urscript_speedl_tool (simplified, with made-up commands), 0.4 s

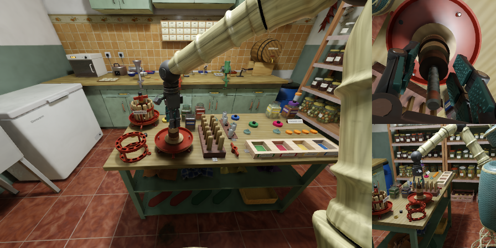R -65 326 527, -1 100 0, -37 0 93, 52. Base. Head -9 33. Camera 488, 0 54 84, 100 0 0

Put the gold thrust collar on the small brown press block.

speedl(in_tool([0.001, 0.001, -0.097, 0.00, -0.01, -0.04]), a=5)
rq_move(136)
set_base([0.000, 0.000, 0.000])
set_head([0.00, 0.00])
